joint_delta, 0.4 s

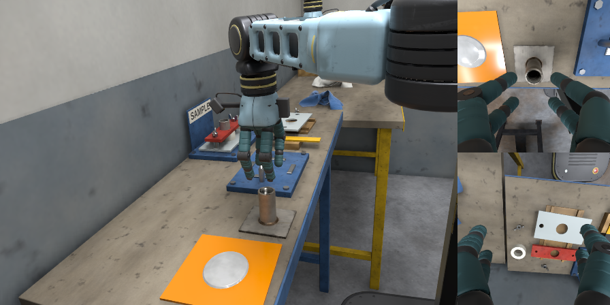R joints 24 132 -22 127 -54 74 105, 317 -392 224, 0 0 -100, 0 100 0, 112, tips 19 -66 131, 19 66 131, -19 66 131, -19 -66 131. L joints 83 80 -82 131 -90 91 -44, 359 280 120, -1 0 -100, -9 -100 0, 40, tips 19 28 131, 19 -28 131, -19 -28 131, -19 28 131. Torso joints 692. Base. Camera 235 839 378, 30 -88 -37, -95 -28 -10

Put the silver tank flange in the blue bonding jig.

L489502494502485488500501t500499500i500500500m500500500r500500500 B500500500
